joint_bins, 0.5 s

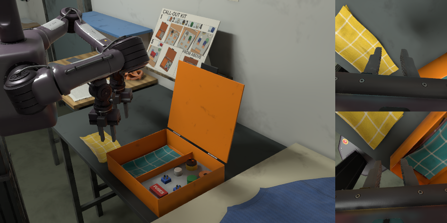R joints 103 2 -113 115 -63 1 -40, 307 42 908, 2 3 -100, 88 -48 0, 34. L joints 103 51 -120 119 -70 -4 37, 403 219 906, 2 3 -100, 88 -48 1, 34. Torso joints 757. Base. Camera 135 -1228 1646, 28 85 -45, 94 -34 -6

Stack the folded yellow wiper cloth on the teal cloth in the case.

125 99 123 115 134 130 78 80 122 197 117 176 124 97 171 79 128 128 128 128
